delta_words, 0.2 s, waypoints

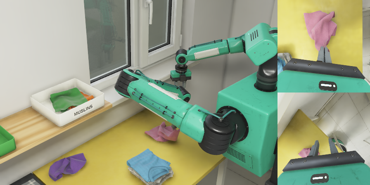R 235 964 1740, 0 100 0, 98 0 21, 34. L 182 1025 1465, -9 98 19, 91 1 40, 2. Base. Camera 1907, 0 49 87, 100 0 0

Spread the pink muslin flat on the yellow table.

R right 0 L right 8 down 18 near 19 tipaway 1 tipleft 1 close 2 B500500500
